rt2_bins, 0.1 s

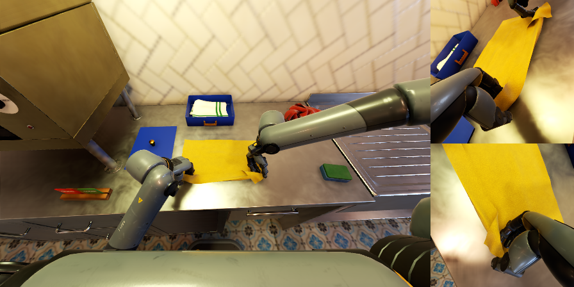R 392 -180 944, -56 -33 -76, 66 38 -65, 29, tips 17 24 124, 26 69 124, 6 70 125, -13 40 67. L 370 121 934, -9 7 -99, -82 56 11, 18, tips 17 -30 124, 25 -64 124, 6 -64 124, -13 -41 67. Base. Head 0 52. Camera 125 0 1466, 62 0 -78, 0 -100 0

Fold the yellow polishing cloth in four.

0 131 129 134 130 128 128 176 128 128 128 128 128 128 128 128 128 128 128 128 127 125 135 129 131 118 180 128 130 128 129 126 128 128 126 128 128 128 128 128 128 128 128 128
